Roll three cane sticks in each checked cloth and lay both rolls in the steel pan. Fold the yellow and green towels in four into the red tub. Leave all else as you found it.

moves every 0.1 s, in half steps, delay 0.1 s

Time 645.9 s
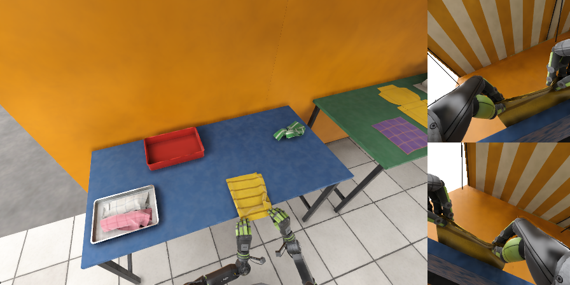C549 R573771363441496581502400496000t516539625i522551626m507550626r488543620l472549609e634833270 L537770352499492600497600508000t516462625i523448626m504448626r488453622l472451609e467805275

R500488504489500496500 L499488502490500498500e497492507
R501492503493500497500 L499492502492500499500e497492507
hold
hold
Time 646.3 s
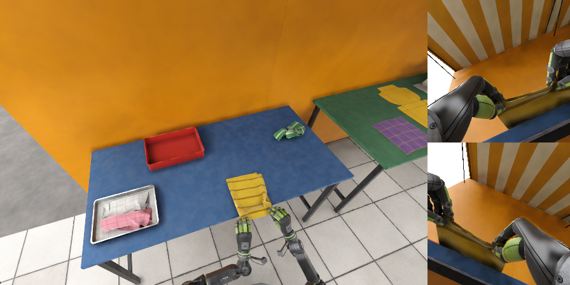C549 R573769364441503581499400503000t516539625i522551626m507550626r488543620l472549609e639832274 L537768352499499600499600501000t516461625i523448626m504448626r488453622l472451609e466804276

L500498500
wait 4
L497498501
hold
hold
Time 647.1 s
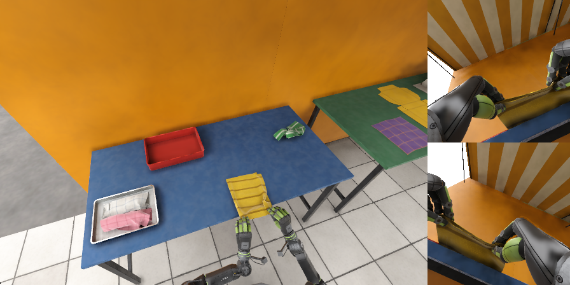C549 R573769364441503581499400503000t516539625i522551626m507550626r488543620l472549609e639832274 L537768353499500600499600500000t516461625i523448626m504448626r488453622l472451609e466804276

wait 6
R500498500
hold
hold
R501498498
hold
hold
R500498500
hold
R499498497502500501500
hold
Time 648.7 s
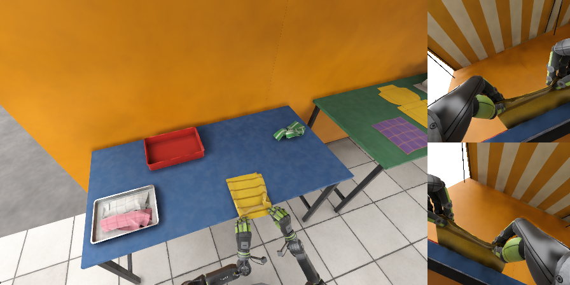C549 R572769364441503581499400503000t516539625i522551626m507550626r488543620l472549609e639832274 L537768353499500600499600500000t516461625i523448626m504448626r488453622l472451609e466804276

hold
R500498500
hold
R498498499
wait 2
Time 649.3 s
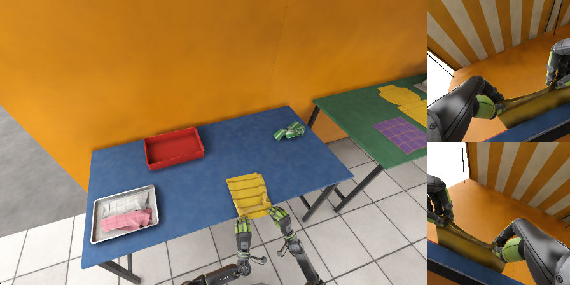C549 R572769363441502581499400503000t516539625i522551626m507550626r488543620l472549609e638832274 L537768353499500600499600500000t516461625i523448626m504447626r488453622l472451609e466804276

R500500500
hold
hold
R500500500498500499500
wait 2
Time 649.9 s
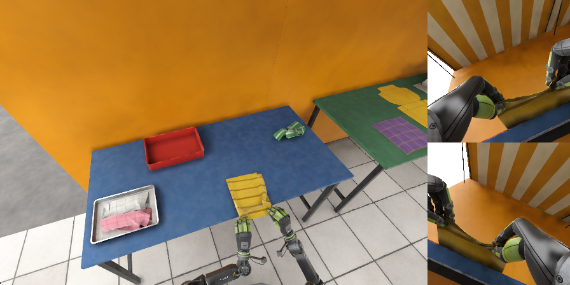C549 R572769363441503581499400503000t516539625i522551626m507550626r488543620l472549609e639832274 L537768353499500600499600500000t515461625i523448626m504447626r488453622l472451609e466804276

hold
hold
R500498500
hold
hold
hold
hold
hold
R500500500
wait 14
Re512496507
Re534488518
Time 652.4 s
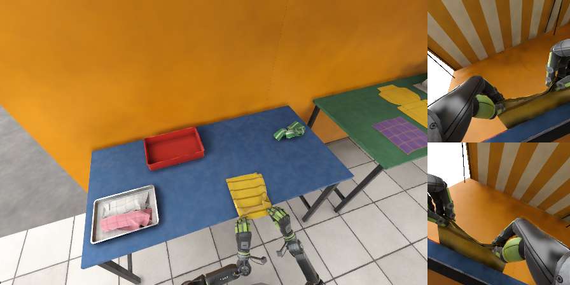C549 R572769363441503581499400503000t516539625i522551626m507550626r488543620l472549609e639832274 L537768353499500600499600500000t515461625i523448626m504447626r488453622l472451609e466804276

R500496500e567476537
Re593460553
R504486500510498506500e593452560 L502496501502500501500
R504480501518494509500e571454555 L500490504508500501500
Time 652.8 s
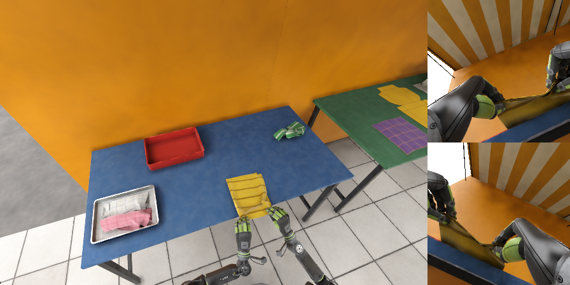C549 R571770364441504581498400504000t516539625i522551626m507550626r488543620l472549609e647829279 L537768353499500600499600500000t515461625i523448626m504447626r488453622l472451609e466804276

R498482506520492508500 L500486506512500502500
R495484507522492509500 L497484507512500502500
R497484507517490507500 L496482509507500503500
R499482508504488501500 L496482509502500501500
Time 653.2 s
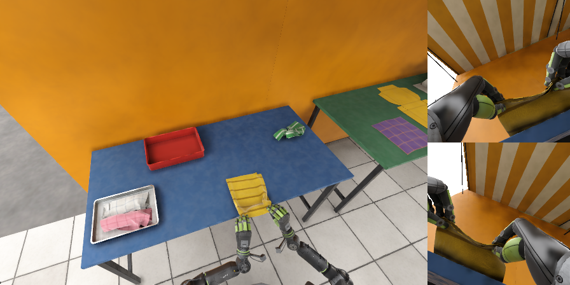C549 R571766365437488577505401489000t516539625i522551626m507550625r488543620l472549609e659819291 L536765354499492600498600508000t516461625i523448626m504448626r488453622l472451609e466803277

R498480510496486499500 L497482507496500499500
R498480510495486496500 L497482507494500498500
R498482512495486496500 L496482509494500498500
R498482512494486498500 L496482509494500498500
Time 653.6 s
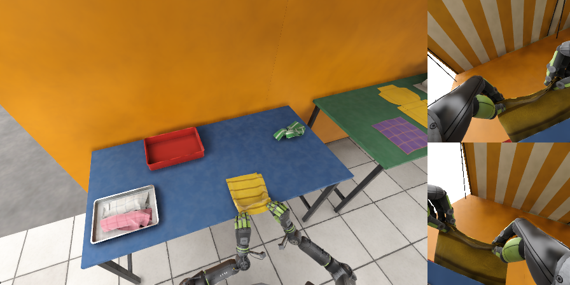C549 R571762368429491569504400491000t516539625i522551626m507550625r488543620l472549609e664812298 L535761357499495600499600505000t516461625i523448626m504447626r488453622l472451609e466801279

R498482512493488497500 L496482509493500497500
R498482512491492495500 L496482511491500496500
R498480512490496494500 L496480511490500498500
R496480511490496494500 L496480511488500498500
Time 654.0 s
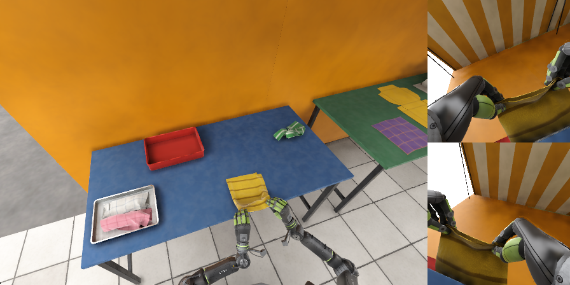C549 R570759370424497565502400497000t516539625i522551626m507550625r488543620l472549609e665808301 L535758359499501600501600499000t515461625i523448626m504447626r488453622l472451609e466800281

R496480511490496494500 L494482510489500496500
R498480512490496494500 L496482511489500496500
R490478505492494493500 L496482511488500498500
R492482503490498492500e375576473 L496484509486500497500
